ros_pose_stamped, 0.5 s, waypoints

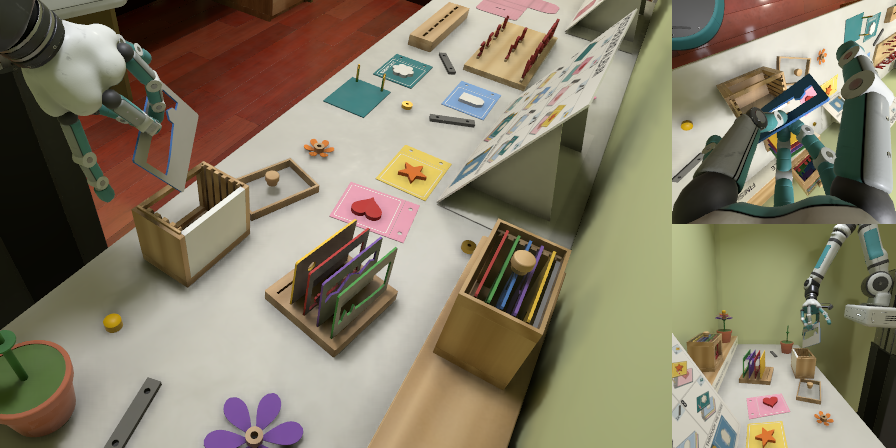R 372 112 225, -2 59 -81, 82 47 32, 2, tips 0 -7 146, 89 -29 145, 7 7 147, -6 8 147, -94 -30 143. Camera 879 -114 593, -46 54 -70, 69 71 10
pose: {position: {x: 0.3724, y: 0.1124, z: 0.2255}, orientation: {x: -0.438, y: -0.844, z: -0.268, w: 0.154}}
gripper: {position: 0.0017}
thumb: {thumb_x: 0.0000, thumb_y: -0.0072, thumb_z: 0.1458}
index: {index_x: 0.0886, index_y: -0.0291, index_z: 0.1451}
middle: {middle_x: 0.0066, middle_y: 0.0071, middle_z: 0.1470}
ring: {ring_x: -0.0059, ring_y: 0.0076, ring_z: 0.1468}
little: {little_x: -0.0940, little_y: -0.0305, little_z: 0.1434}

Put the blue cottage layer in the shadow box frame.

pose: {position: {x: 0.3727, y: 0.1122, z: 0.2333}, orientation: {x: -0.438, y: -0.844, z: -0.268, w: 0.155}}
gripper: {position: 0.0000}
thumb: {thumb_x: 0.0000, thumb_y: -0.0005, thumb_z: 0.1416}
index: {index_x: 0.0887, index_y: -0.0291, index_z: 0.1450}
middle: {middle_x: 0.0006, middle_y: -0.0006, middle_z: 0.1413}
ring: {ring_x: 0.0010, ring_y: 0.0007, ring_z: 0.1410}
little: {little_x: -0.0939, little_y: -0.0303, little_z: 0.1435}
